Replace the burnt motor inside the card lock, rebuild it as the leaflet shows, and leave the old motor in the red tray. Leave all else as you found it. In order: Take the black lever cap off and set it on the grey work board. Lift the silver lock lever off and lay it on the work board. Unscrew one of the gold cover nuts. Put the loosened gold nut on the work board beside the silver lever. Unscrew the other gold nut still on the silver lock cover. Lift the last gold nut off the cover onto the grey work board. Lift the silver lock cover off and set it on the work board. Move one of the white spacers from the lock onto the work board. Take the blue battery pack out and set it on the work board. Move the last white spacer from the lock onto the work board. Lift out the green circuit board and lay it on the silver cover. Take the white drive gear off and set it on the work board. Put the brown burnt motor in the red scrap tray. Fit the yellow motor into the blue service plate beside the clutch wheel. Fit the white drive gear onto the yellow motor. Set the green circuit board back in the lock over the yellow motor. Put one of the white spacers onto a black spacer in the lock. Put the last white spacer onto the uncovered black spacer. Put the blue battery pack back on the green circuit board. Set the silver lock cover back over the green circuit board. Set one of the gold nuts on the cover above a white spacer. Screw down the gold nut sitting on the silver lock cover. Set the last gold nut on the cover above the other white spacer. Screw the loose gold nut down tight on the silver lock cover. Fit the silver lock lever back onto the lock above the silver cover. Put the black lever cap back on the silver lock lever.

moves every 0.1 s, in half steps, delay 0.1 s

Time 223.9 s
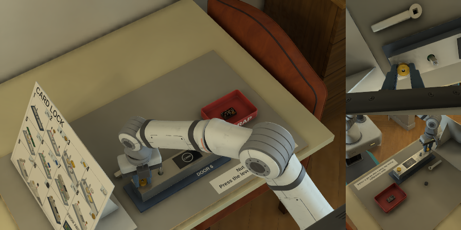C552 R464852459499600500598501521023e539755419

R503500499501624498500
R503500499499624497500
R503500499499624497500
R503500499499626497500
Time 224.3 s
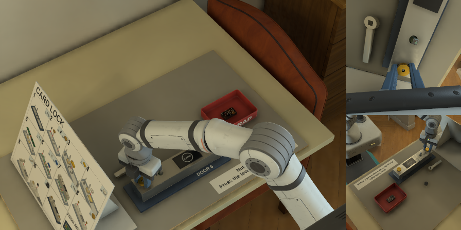C552 R464852459499600500577500437023e539755419

R503500499501626498500
R503500499501616498500
R503500499501574498500
R503500499501530498500
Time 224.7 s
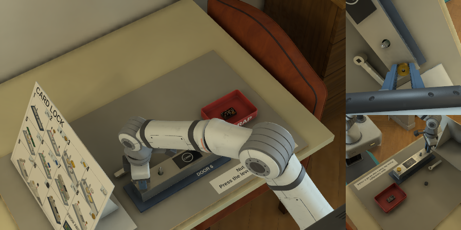C552 R464852459499600500501500400023e539755419

hold
hold
R503500499499482497510
R503500499499462497500
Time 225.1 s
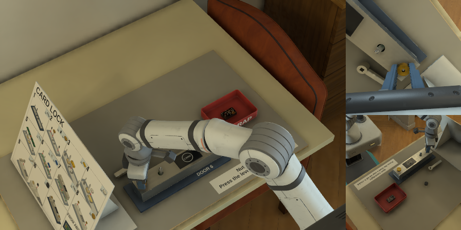C552 R464852459499600500488499401023e538755419

R503500499500426500500
R500498500500396500500
R500498500500380500500
R500500500500376500500
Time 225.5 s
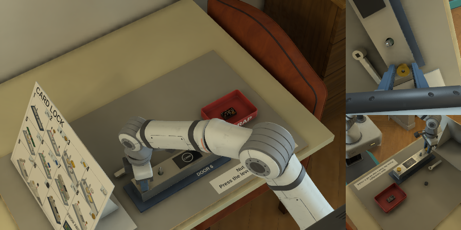C552 R464852459500600500535500406033e538755419

R500500500497376501500
R500500500497378501500
R500500500499378502500
R500498500500376500500
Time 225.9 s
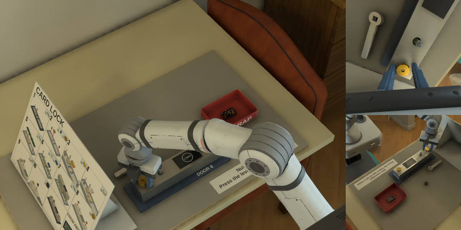C552 R464852459500600499597500478033e538755419

R500498500500376500500
R500502500500376500500
R500500500499378502500
R500498500498378499500
